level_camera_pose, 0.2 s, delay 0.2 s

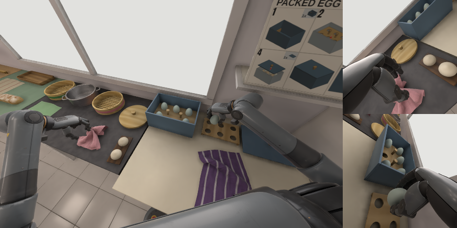R 248 506 423, 9 99 10, -72 0 70, 41, tips 17 14 124, 26 72 125, 6 72 125, -13 42 57. L -460 499 323, 0 100 0, -47 0 -88, 44, tips 16 -16 124, 26 -77 125, 6 -77 124, -13 -40 67. Base. Camera 1455, 0 74 67, 100 0 0
R562626356509599510428500570041t500500500i500500500m500500500r500500500 L385625331500600500453500412044t500500500i500500500m500500500r500500500 B500500500

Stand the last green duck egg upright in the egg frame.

R539618359508599510425499566026t501515498i499492499m500494498 L385625331501600500453500412044m500500501
